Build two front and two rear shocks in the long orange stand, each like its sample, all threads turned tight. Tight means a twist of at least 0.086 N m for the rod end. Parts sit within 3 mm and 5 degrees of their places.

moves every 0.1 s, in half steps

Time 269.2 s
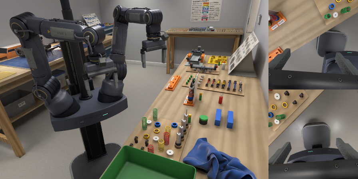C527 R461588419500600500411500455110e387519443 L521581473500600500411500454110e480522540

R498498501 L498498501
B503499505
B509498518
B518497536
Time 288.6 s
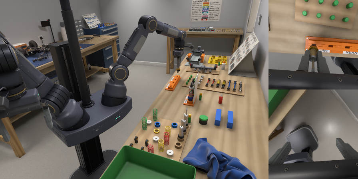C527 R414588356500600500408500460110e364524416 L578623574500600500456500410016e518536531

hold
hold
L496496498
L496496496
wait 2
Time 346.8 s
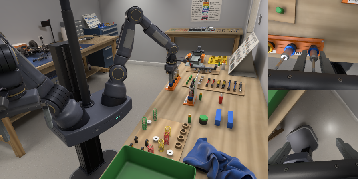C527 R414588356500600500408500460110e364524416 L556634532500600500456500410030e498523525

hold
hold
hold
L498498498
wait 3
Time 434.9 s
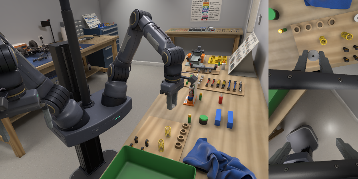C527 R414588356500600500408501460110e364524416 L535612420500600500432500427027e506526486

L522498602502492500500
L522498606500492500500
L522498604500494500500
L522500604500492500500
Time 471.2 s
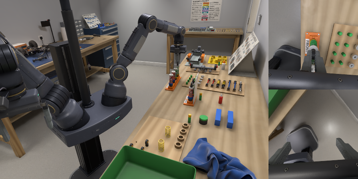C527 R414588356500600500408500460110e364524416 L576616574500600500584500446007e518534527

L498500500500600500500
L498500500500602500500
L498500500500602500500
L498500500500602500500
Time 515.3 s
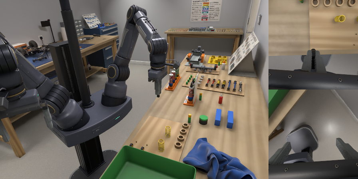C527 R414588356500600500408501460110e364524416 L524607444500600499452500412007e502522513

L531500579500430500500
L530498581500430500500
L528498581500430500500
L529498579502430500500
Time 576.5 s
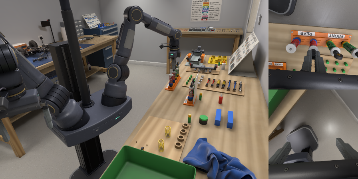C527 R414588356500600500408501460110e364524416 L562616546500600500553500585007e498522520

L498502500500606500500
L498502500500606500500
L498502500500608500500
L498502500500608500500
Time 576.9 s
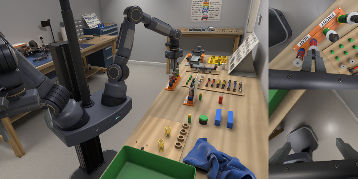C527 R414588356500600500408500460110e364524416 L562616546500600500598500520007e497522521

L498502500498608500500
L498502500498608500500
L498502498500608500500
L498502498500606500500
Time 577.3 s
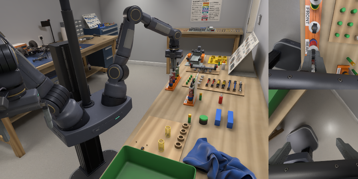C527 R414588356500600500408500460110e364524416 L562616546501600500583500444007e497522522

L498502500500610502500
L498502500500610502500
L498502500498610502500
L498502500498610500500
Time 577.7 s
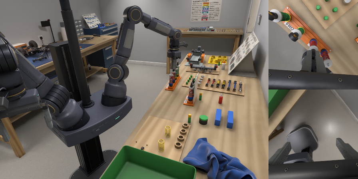C527 R414588356500600500408500460110e364524416 L563616546500600500515500401007e497522522

L498502500500606500500
L498502500500608500500
L498502500500608500500
L498502500500610500500
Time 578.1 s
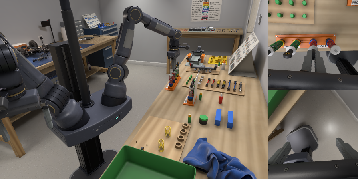C527 R414588356500600500408501460110e364524416 L563616546500600500438500421007e497522523

L498502500500608500500
L498502500500606500500
L498502500500608500500
L498502500500610500500
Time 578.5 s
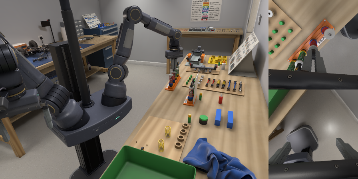C527 R414588356500600500408501460110e364524416 L563616546500600500400500490007e496522523

L498502502500608500500
L498502502500600500500
L498502500500562500500
L498502500502524500500
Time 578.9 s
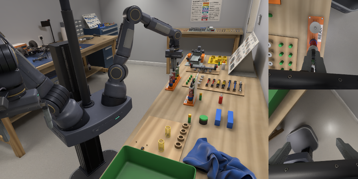C527 R414588356500600500408501460110e364524416 L562616546500600500411500546007e496522524

hold
hold
L498502502500500500520
hold
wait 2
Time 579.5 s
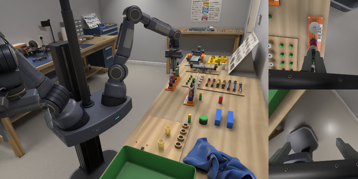C527 R414588356500600500408500460110e364524416 L562616546500600500412500547009e496522524

hold
hold
L500498500500492500500
L500498500500456500500
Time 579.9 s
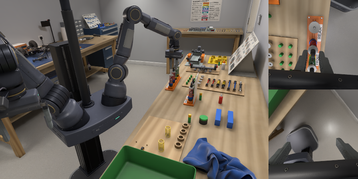C527 R414588356500600500408500460110e364524416 L562616546500600500411500545027e496522524

L498498500500418500500
L498498500500400500500
L498498500500398500500
L500500500500398500500
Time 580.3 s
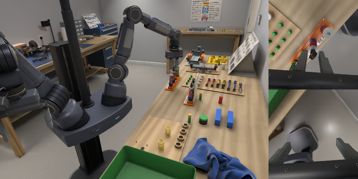C527 R414588356500600500408500460110e364524416 L562616546500600500403500477027e496522523

L500500500500398500500
L498498500500396500500
L498498502500398500500
L498498502500398500500
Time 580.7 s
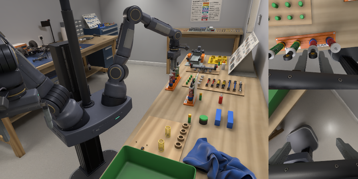C527 R414588356500600500408500460110e364524416 L562616546500600500447500415027e497522523

L498498500500398500500
L498498500500396500500
L498500500500398500500
L500500500500398500500
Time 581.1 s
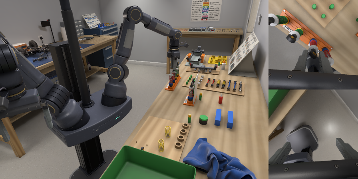C527 R414588356500600500408500460110e364524416 L562616546500600500523500403027e497522522

L500498500500398500500
L498498502500398500500
L498498500500406500500
L498498500500440500500
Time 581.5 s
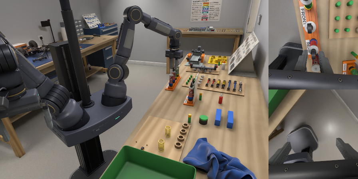C527 R414588356500600500408500460110e364524416 L562616546499600500583500445027e497522522

hold
hold
L500500500500500498473
hold
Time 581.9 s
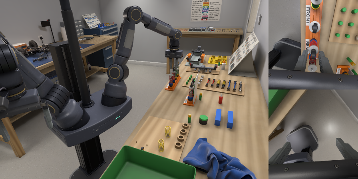C527 R414588356500600500408500460110e364524416 L562616546500600500588500453027e497522522

hold
hold
hold
hold
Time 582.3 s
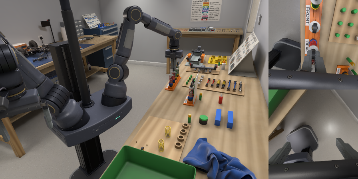C527 R414588356500600500408500460110e364524416 L562616546500600500588500453007e497522522

L498498500500508500500
L498498500500544500500
L498498500500582500500
L498498500500598500500
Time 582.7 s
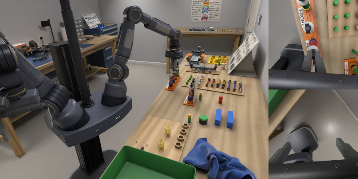C527 R414588356500600500408500460110e364524416 L562616546500600500568500427007e497522522

L498498500500600500500
L498498500500604500500
L498498500500604502500
L498498500500604502500
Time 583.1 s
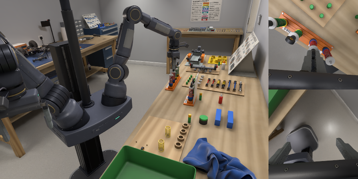C527 R414588356500600500408500460110e364524416 L562616546500600500497500400007e496522523

L498498500500602500500
L498498502498602500500
L498498502500602500500
L498500500500604500500
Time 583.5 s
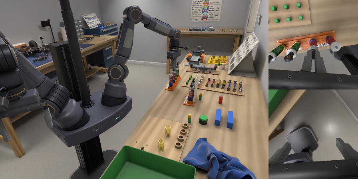C527 R414588356500600500408500460110e364524416 L562616546500600500428500431007e496522523

L498500500500604500500
L500498500500604500500
L498498500500602500500
L498498500500604500500
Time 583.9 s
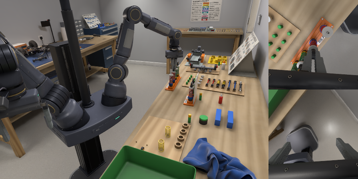C527 R414588356500600500408500460110e364524416 L562616546500600500400500502007e496522523

L498498500500598500500
L498498500500558500500
L498498500500520500500
hold
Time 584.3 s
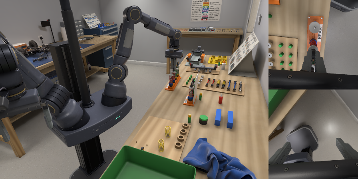C527 R414588356500600500408500460110e364524416 L562616546500600500412500547007e496522524

hold
L498498500500500500520
hold
hold
hold
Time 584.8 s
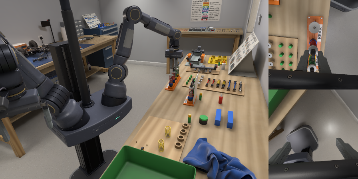C527 R414588356500600500408500460110e364524416 L562616546500600500412500547026e496522524

hold
hold
L500500500500478500500
L500500502500436500500
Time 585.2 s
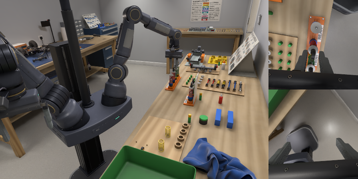C527 R414588356500600500408500460110e364524416 L562616546500600500406500535027e496522524

L498500502500406500500
L498498500500396500500
L498498500500396500500
L500498500500398500500
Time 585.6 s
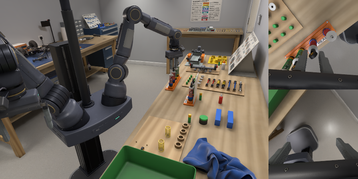C527 R414588356500600500408500460110e364524416 L562616546500600500409500458027e496522523

L498500502500398500500
L498500502500398500500
L498498500500396500500
L498498500500398500500
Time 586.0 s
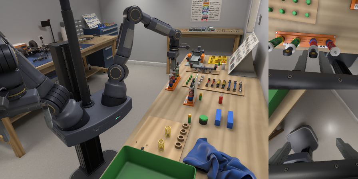C527 R414588356500600500408500460110e364524416 L562616546500600500464500407027e496522523

L498500500500396500500
L500500500500396500500
L500498502500398500500
L498498502500396500500
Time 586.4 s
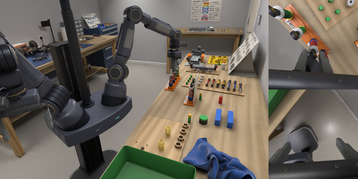C527 R414588356500600500408500460110e364524416 L562616546500600500542500409027e497522523

L498500500500396500500
L498500500500398500500
L498498500500420500500
L498498500500460500500
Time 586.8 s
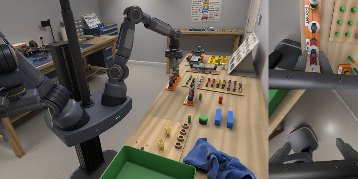C527 R414588356500600500408500460110e364524416 L562616546499600500588501452027e497522522

hold
hold
L500500500500502500473
hold
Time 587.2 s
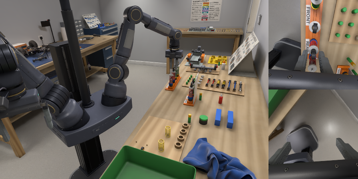C527 R414588356500600500408500460110e364524416 L562616546499600500588501453027e497522522

hold
L498498502
hold
hold
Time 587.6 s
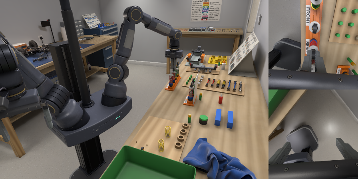C527 R414588356500600500408500460110e364524416 L562616546499600500588501453007e497522522

hold
hold
L498498500500522500500
L498498500500564500500
L498498500500594500500
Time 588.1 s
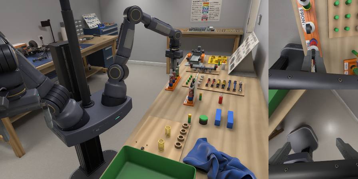C527 R414588356500600500408500460110e364524416 L562616546500600500569501427007e497522522

L498498500500604500500
L498498500498602500500
L498500500498604500500
L498500500500602500500
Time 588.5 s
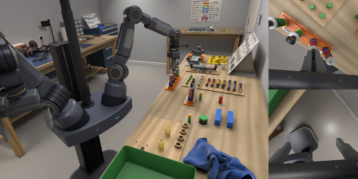C527 R414588356500600500408500460110e364524416 L562616546500600500498500400007e497522523

L498498500500602500500
L498500500500604500500
L498500500500604500500
L498500500500604502500
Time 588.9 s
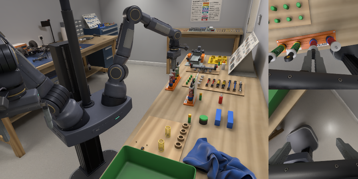C527 R414588356500600500408500460110e364524416 L562616546500600500427500431007e496522523

L498500500500602502500
L498500500500602500500
L498500502500602500500
L498500502500602500500
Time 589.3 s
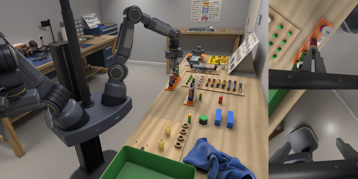C527 R414588356500600500408500460110e364524416 L562616546500600500400500503007e496522524

L498500502500602500500
L498500500500580500500
L498500500500538502500
hold
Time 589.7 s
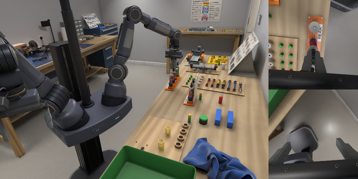C527 R414588356500600500408500460110e364524416 L562616546500600500412500547007e496522524

hold
L498500500500500500520
hold
hold
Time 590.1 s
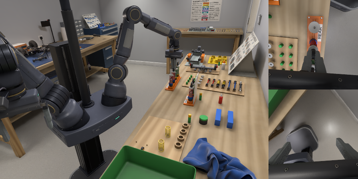C527 R414588356500600500408500460110e364524416 L562616546500600500412500547008e496522524

hold
hold
hold
L500498502500492500500
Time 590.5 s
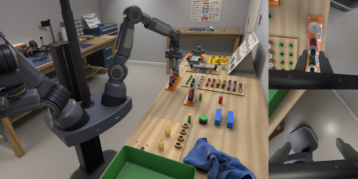C527 R414588356500600500408500460110e364524416 L562616546500600500412500547027e496522524

L500498502500456500500
L498498500500418500500
L498498500500400500500
L498498500500398500500
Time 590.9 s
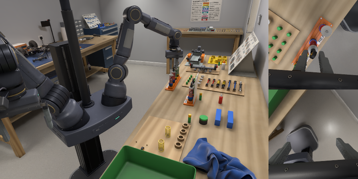C527 R414588356500600500408500460110e364524416 L562616546500600500401500487027e496522524

L500500500500396500500
L498500500500398500500
L498500500500398500500
L498498502500396500500
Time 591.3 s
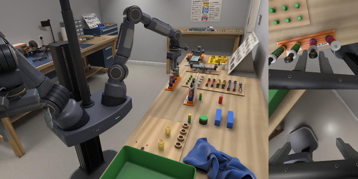C527 R414588356500600500408500460110e364524416 L562616546500600500439500420027e496522523

L500498502500396500500
L500498500500400500500
L498500500500398500500
L498500500500396500500
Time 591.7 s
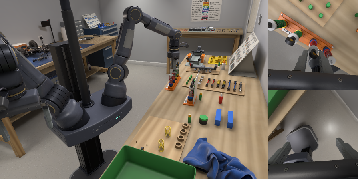C527 R414588356500600500408500460110e364524416 L562616546500600500513500401027e497522523

L498498500500398500500
L498498500500396500500
L498498502500398500500
L498500500500404500500
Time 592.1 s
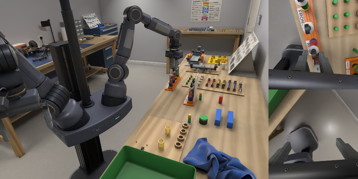C527 R414588356500600500408500460110e364524416 L562616546500600500578500438027e497522522

L500500500500440500500
L500500500500478500500
hold
L498498500500500500473
hold
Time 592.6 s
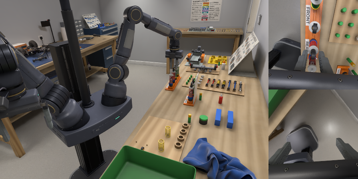C527 R414588356500600500408500460110e364524416 L562616546500600500589501453027e497522522

hold
hold
hold
hold
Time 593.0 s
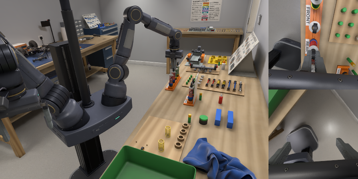C527 R414588356500600500408500460110e364524416 L562616546500600500588501453007e497522522

L498500502500508500500
L498500502500544500500
L498500500500582500500
L498500500500600500500
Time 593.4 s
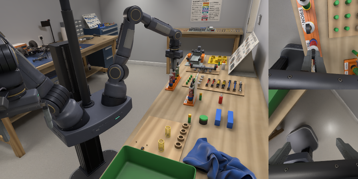C527 R414588356500600500408500460110e364524416 L562616546500600500569500428007e497522522

L498500500500604500500
L498498502500604500500
L500498502500604500500
L500498500500602500500
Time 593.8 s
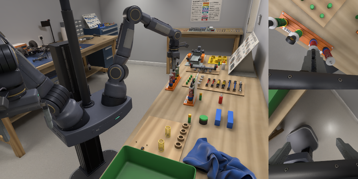C527 R414588356500600500408500460110e364524416 L562616546500600500498500400007e496522523

L498500500500604500500
L498498500500604500500
L498498500500604500500
L498498500500604500500
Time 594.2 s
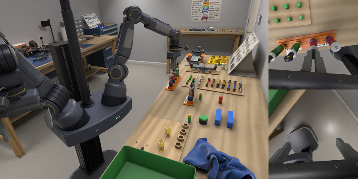C527 R414588356500600500408500460110e364524416 L562616546500600500428500431007e496522523

L498498500500604500500
L498498500500604502500
L498498500500602502500
L498500502500604500500
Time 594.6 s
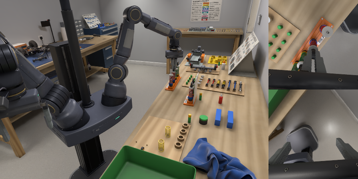C527 R414588356500600500408500460110e364524416 L563616546500600500400500503007e496522524

L498500502500594500500
L498498500500560500500
L498498500500520500500
hold
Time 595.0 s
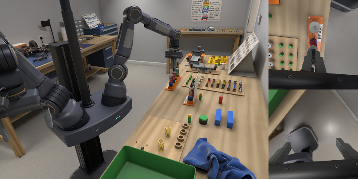C527 R414588356500600500408500460110e364524416 L562616546500600500412500547007e496522524

hold
L498498500500500500520
hold
hold
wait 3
